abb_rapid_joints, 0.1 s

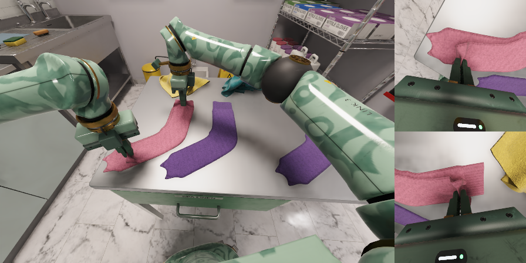R joints 107 7 -82 58 -135 120 -64, 640 -51 883, 0 0 -100, 96 -29 0, 4. L joints 108 39 -84 121 134 -117 -46, 450 136 882, -1 0 -100, 22 -98 0, 3. Torso joints 178. Base. Head -12 50. Camera 218 -16 1204, 63 -13 -77, -21 -98 0
T_ROB_R: MoveAbsJ [106.7,7.3,-81.9,58.1,-135.1,119.9,-63.6], vmax, fine, tool0;
T_ROB_R: g_MoveTo 4.0;
T_ROB_L: MoveAbsJ [108.0,39.2,-84.5,120.7,133.8,-116.6,-46.3], vmax, fine, tool0;
T_ROB_L: g_MoveTo 3.4;
Set_torso [177.6];
Set_base [0.0,0.0,0.0];
Set_head [-12.0,50.0];

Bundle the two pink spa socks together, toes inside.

T_ROB_R: MoveAbsJ [105.1,5.5,-81.8,55.2,-135.4,117.5,-63.2], vmax, fine, tool0;
T_ROB_R: g_MoveTo 1.4;
T_ROB_L: MoveAbsJ [105.2,40.3,-84.3,119.7,130.7,-116.3,-48.9], vmax, fine, tool0;
T_ROB_L: g_MoveTo 1.5;
Set_base [0.0,0.1,0.0];
